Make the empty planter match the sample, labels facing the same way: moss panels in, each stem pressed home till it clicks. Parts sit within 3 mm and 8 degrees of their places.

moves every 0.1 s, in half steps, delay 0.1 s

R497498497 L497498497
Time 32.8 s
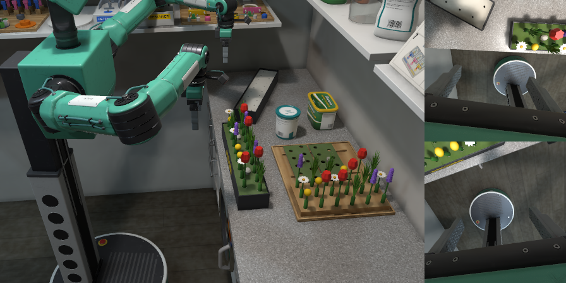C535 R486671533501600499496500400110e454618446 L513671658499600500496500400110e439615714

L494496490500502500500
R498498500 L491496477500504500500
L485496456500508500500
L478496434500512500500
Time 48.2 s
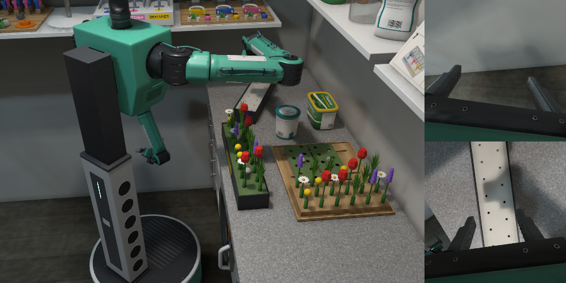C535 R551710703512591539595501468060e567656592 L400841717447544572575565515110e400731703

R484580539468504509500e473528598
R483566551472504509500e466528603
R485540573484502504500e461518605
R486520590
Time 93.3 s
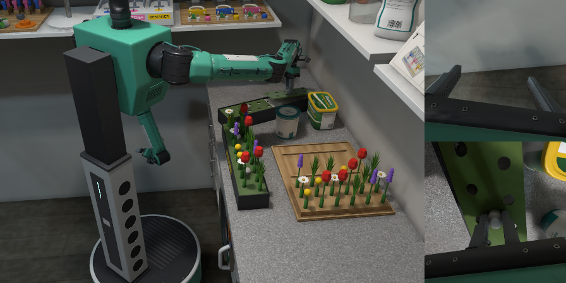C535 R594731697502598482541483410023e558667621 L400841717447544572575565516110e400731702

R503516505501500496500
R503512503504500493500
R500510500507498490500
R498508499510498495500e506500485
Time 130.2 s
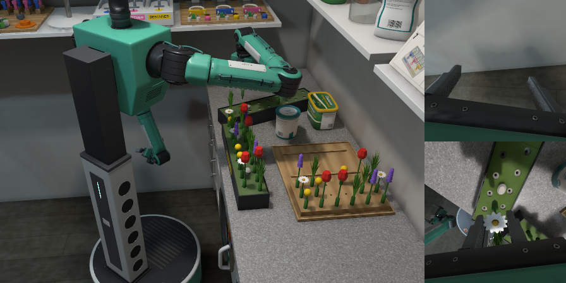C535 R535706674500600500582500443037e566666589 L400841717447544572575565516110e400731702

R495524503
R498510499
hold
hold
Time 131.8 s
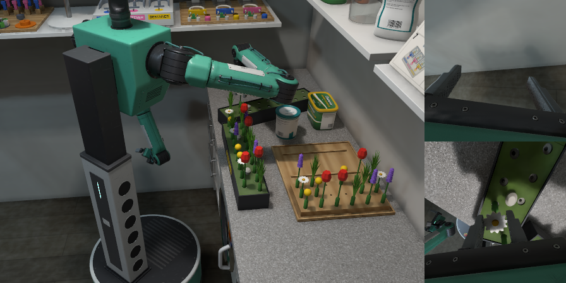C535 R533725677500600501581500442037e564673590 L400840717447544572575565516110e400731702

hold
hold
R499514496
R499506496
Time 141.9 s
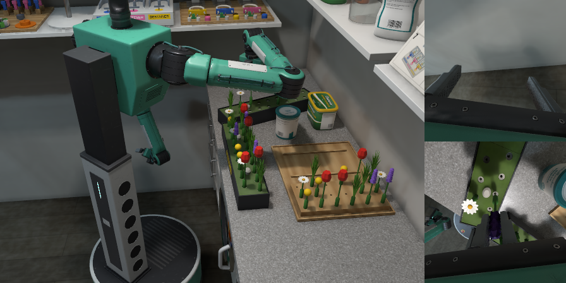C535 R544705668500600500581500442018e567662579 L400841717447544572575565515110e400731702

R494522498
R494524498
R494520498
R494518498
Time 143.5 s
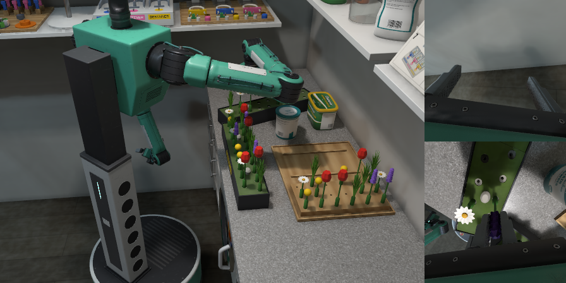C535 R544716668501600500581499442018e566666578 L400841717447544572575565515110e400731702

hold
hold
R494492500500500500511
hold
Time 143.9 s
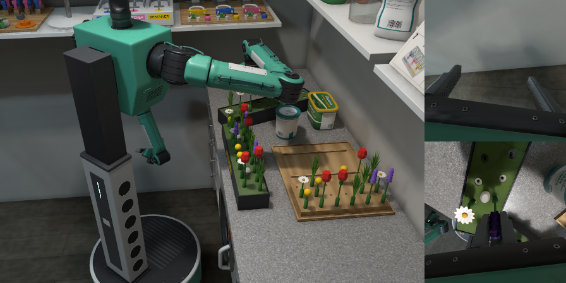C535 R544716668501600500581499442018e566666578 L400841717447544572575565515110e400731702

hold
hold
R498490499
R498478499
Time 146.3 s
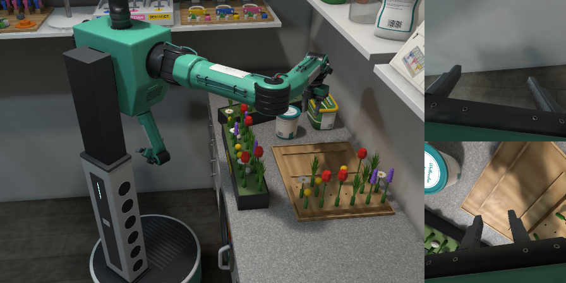C535 R597703594505600507579500438043e542641515 L400841717447544572575565516110e400731702

R559506413502502499500
R560506415503502497500
R561504413501502496500
R561502413501502496500
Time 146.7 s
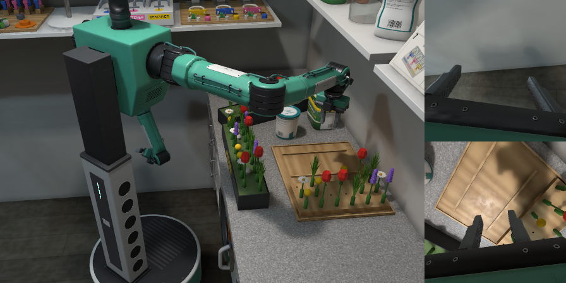C535 R612705575506599509578500437043e538639511 L400841717447544572575565516110e400731702

R558504415
R561504413501502498500
R556504421503502497500
R547502430
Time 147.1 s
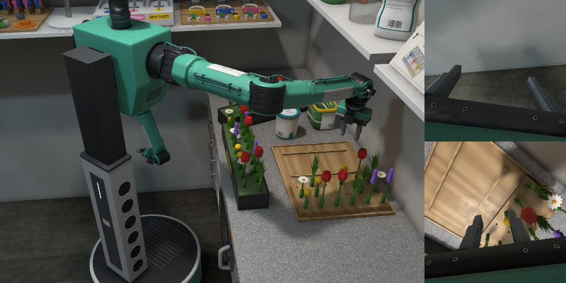C535 R626707555507599510577501436043e538639511 L400841717447544572575565516110e400731702

R534502447501502498500
R520500468
R509498484
R502496494
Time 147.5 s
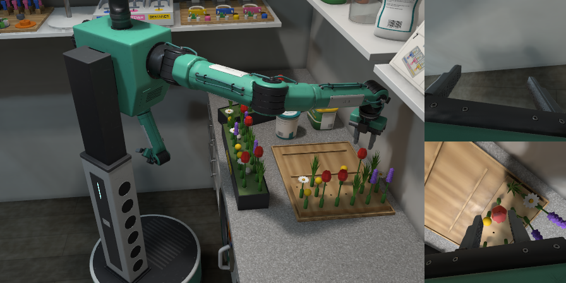C535 R633708546508599511576501435043e540640513 L400841717447544572575565516110e400731702

hold
hold
R496512499
R497526497
R497538497
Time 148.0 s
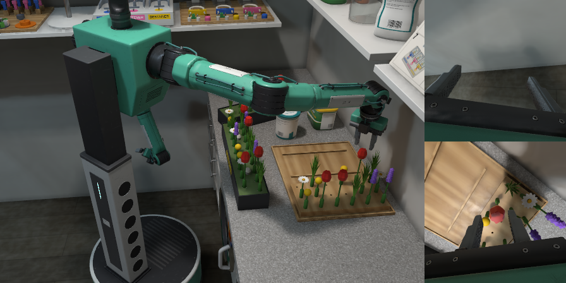C535 R633709545509599511576500435043e540640513 L400841717447544572575565516110e400731702

R497542497
R498536499
R496522499
R496508499
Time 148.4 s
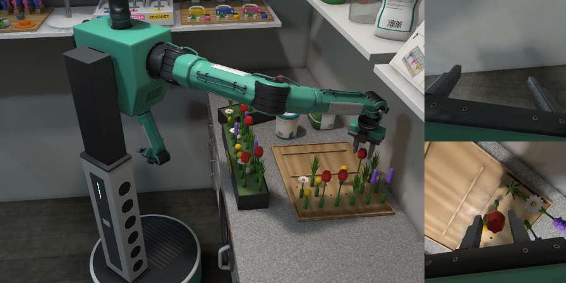C535 R634718544509599511576500435043e542641514 L400841717447544572575565516110e400731702

R496500499
hold
R496496499501500498460
R498496499501500498460
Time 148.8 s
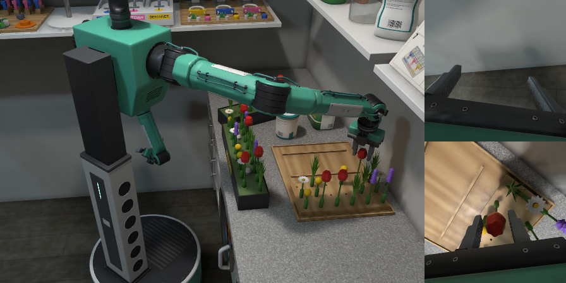C535 R633719544509599511576500435043e542641514 L400841717447544572575565516110e400731702

R496498499500500500460
hold
R496496499
R498484499
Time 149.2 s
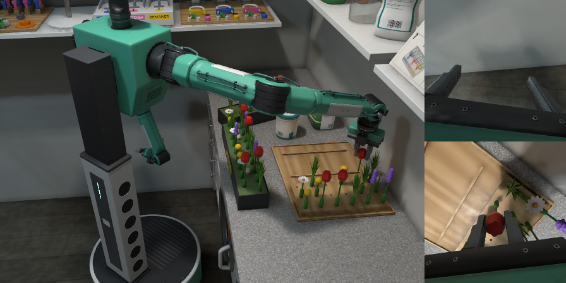C535 R633719544509599511576500435030e542641514 L400841717447544572575565516110e400731702

R498466501
R493442504
R484426512e487500486
R465430536500502500500
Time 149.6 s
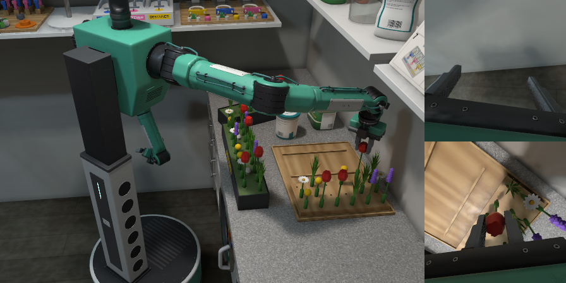C535 R633710545509599511576500435030e540640513 L400841717447544572575565516110e400731702

R445446561
R433466574500502500500
R427480581500504500500
R424486582
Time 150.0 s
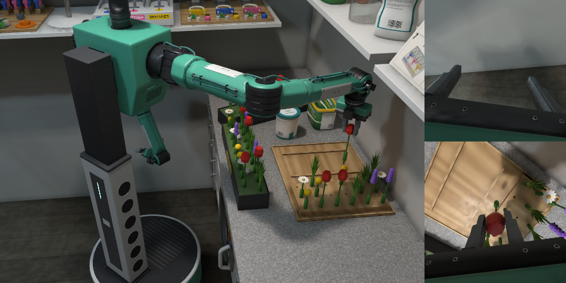C535 R621701558510599510575499434030e535638508 L400841717447544572575565516110e400731702

R424486582501502502500
R424488582501504502500
R426488583
R424486582500502500500
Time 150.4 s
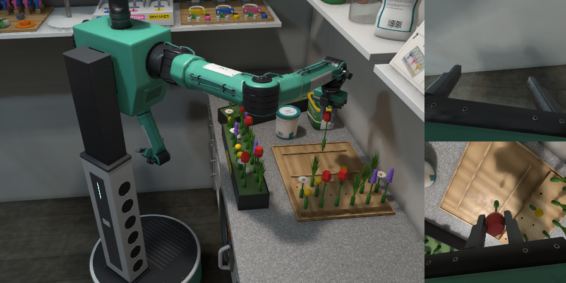C535 R605698577510599510573499432030e533636507 L400841717447544572575565516110e400731702

R424486582500504500500e517516513
R424486582
R426486583502502501500
R424486582502504501500
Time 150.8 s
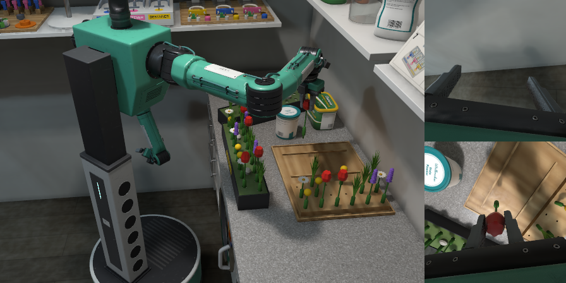C535 R589695595510599509572499430030e536638509 L400841717447544572575565516110e400731702

R424486582
R427486581499502502500
R424486582499502502500
R427486581500504500500
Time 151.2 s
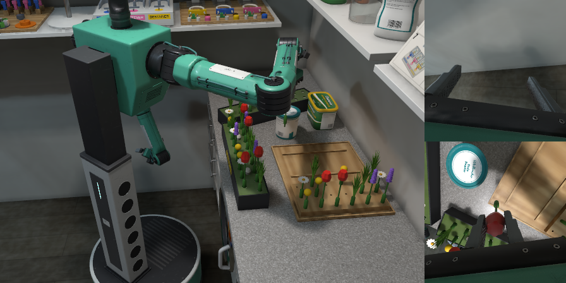C535 R575693611510599509570500429030e544642517 L400841717447544572575565516110e400731702

R427486581
R425486580502502501500
R425486580502504501500
R424486582
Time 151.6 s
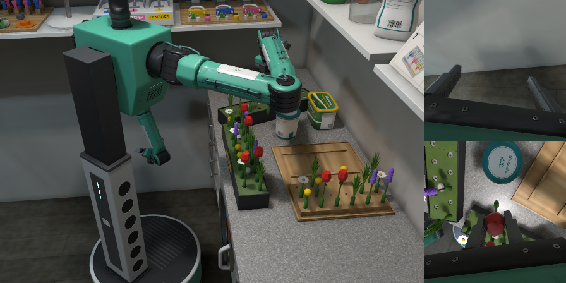C535 R557690631511599509568500427030e555648532 L400841717447544572575565516110e400731702

R424486582500502500500e544524615
R424486582500502500500e538518619
R425486580500504500500e531516623 Le502500501
R425486580e522514623
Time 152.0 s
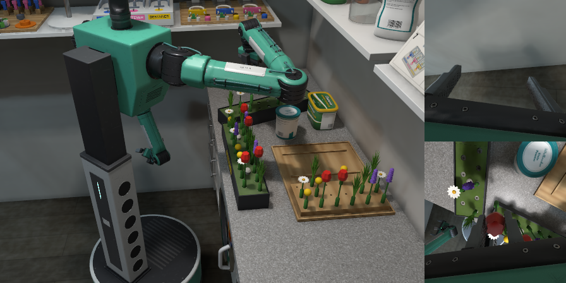C535 R541687650511599509566499425030e564654557 L400841717447544572575565515110e400731703

R425492578500502500500
R428512577500502500500e503508618
R436534569502504501500e498500591
R456554545e497510553
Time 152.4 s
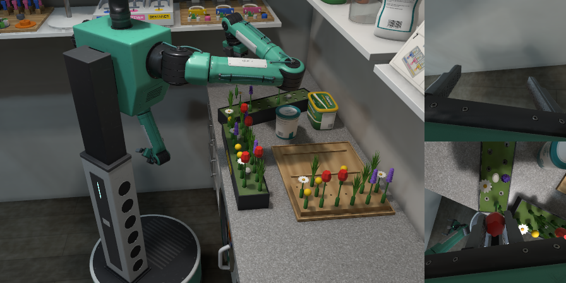C535 R525688667511599508564499423030e567656584 L400840717447545572575565515110e400731702

R475562522
R488550507
R496532499
R499512498
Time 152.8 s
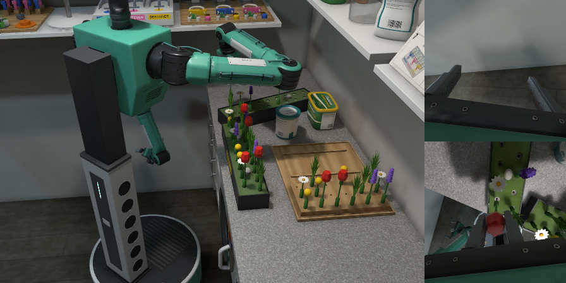C535 R521700672511599509564500423030e567660592 L400841717447544572575565516110e400731703

hold
hold
R498510499
R498522499
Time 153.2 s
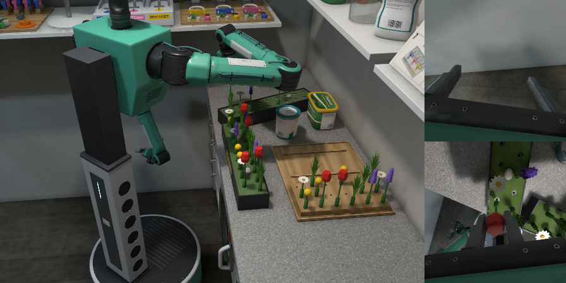C535 R521701672511599509564500423030e566661592 L400841717447544572575565516110e400731703

R498524499
R498520499
R496518499
R496518499
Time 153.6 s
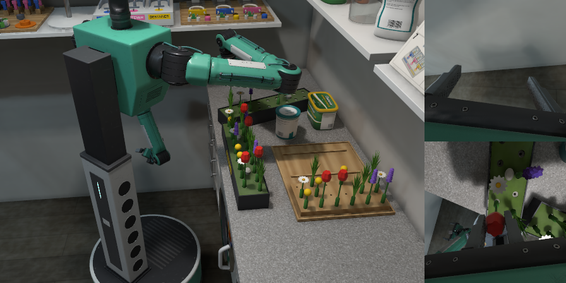C535 R521707672511599509564500423030e566663591 L400841717447544572575565516110e400731703

R498522499
R498526499
R498526499
R496524499
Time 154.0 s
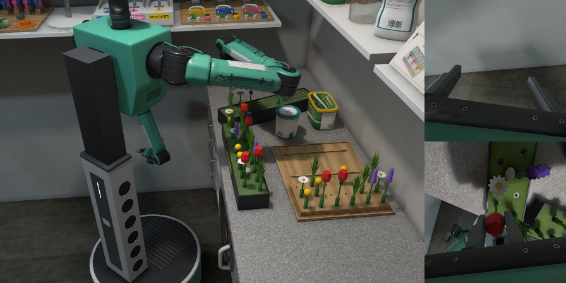C535 R521712672511599509564500423030e566666590 L400841717447544572575565516110e400731703

R496526499
hold
hold
hold
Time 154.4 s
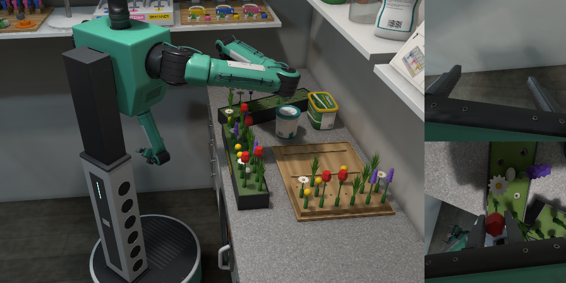C535 R521712672511599510564500423030e566666590 L400841717447544572575565516110e400731702

R498514499
R498506499
R498500499
R498494499
hold
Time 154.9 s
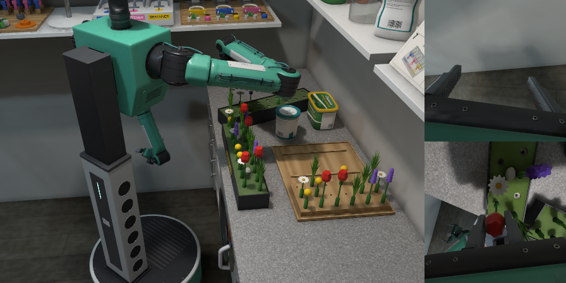C535 R521712672511599509564500423030e566666590 L400841717447544572575565516110e400731703

hold
R498494499498500499510
R498494499498500499509
hold
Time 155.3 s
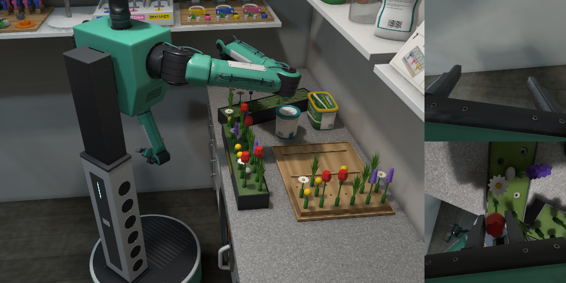C535 R521712672511599509564500423040e566666590 L400840717447544572575565516110e400731703

R496498499
R496490499
R496478499
R498460499
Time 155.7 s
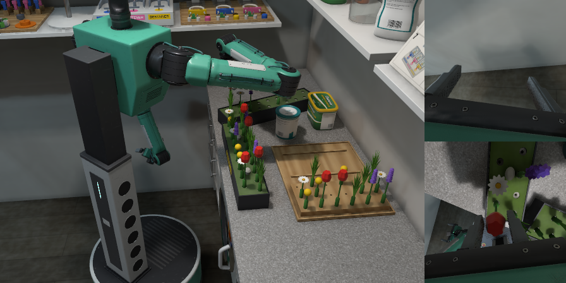C535 R521711672511599508564500423039e566666591 L400841717447544572575565516110e400731703

R498436499e504470509
R504426485e507462492
R517430457500502500500e508462459
R528450431500504500500e508472421
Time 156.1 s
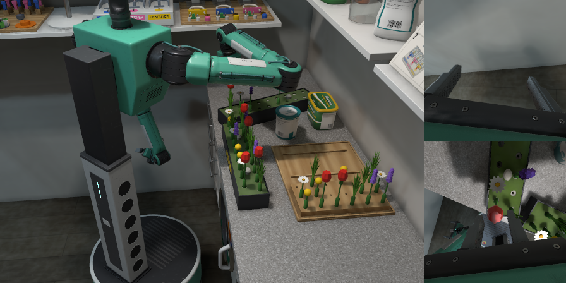C535 R522699671511599508564500423039e567660590 L400841717447544572575565515110e400731702

R538478411499506502500e500482394
R542498404497506503500e491488381
R542502404498506501500e482484376
R540502405498506501500 Le500502500
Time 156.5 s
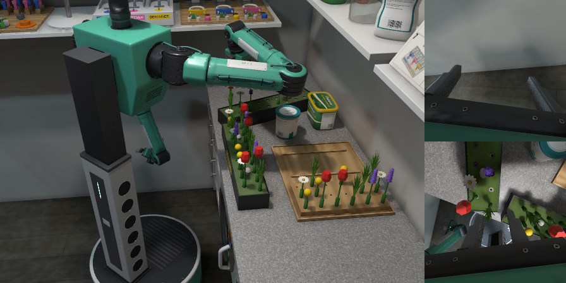C535 R530693653510599508561500420039e567655568 L400840717447544572575565516110e400731702

R541502403498506501500
R540502405498506501500
R541502403498506501500
R541502403498506501500
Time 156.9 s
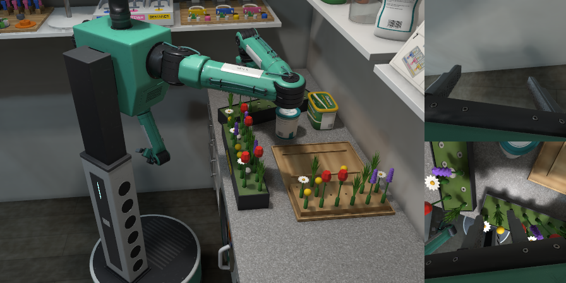C535 R540694632509599506557500418039e558650539 L400841717447544572575565516110e400731702

R541500403498506501500
R540500405498506501500
R542500406498506501500e423472413
R542502406498506501500e423472428
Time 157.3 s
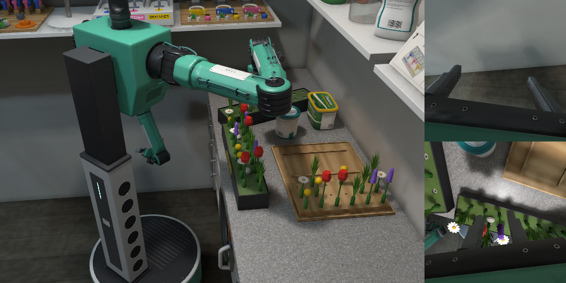C535 R549694610507600505553500415039e542642515 L400841717447544572575565516110e400731702

R542502406498508501500e425472436
R540500405498506501503e426474445
R540500405499506502500e429480452
R540500405499506502500e436484463
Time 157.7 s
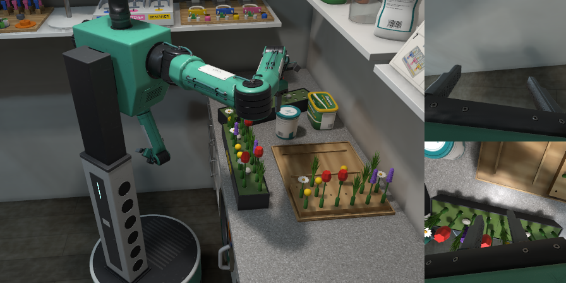C535 R559695589506600503549500413042e525636500 L400841717447544572575565516110e400731702

R541500403498506501500e442484469
R540502405498506501500e451488475
R540502405498506501500e458488481
R540502405498506501500e465492486
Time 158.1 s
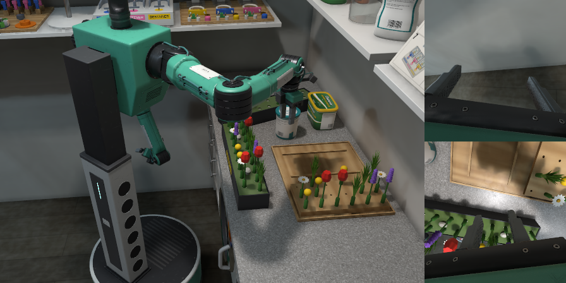C535 R569696568504600503545501411042e511633493 L400840717447544572575565516110e400731702

R540500405498506501500e470496487
R540500405498506501500e479498492
R541500403498508501500e483500493
R541500403498508501500
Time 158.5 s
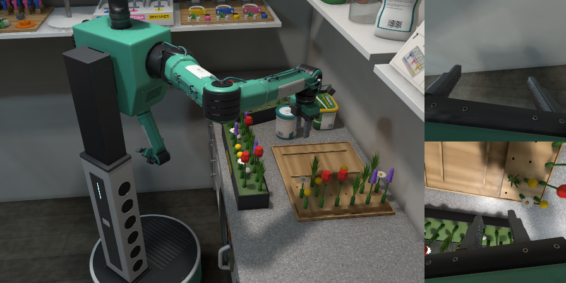C535 R578697547502600501541500409042e504631490 L400841717447544572575565516110e400731702

R541500403498506499500
R540504405498506499500
R539510409499506502500
R533522424499506502500
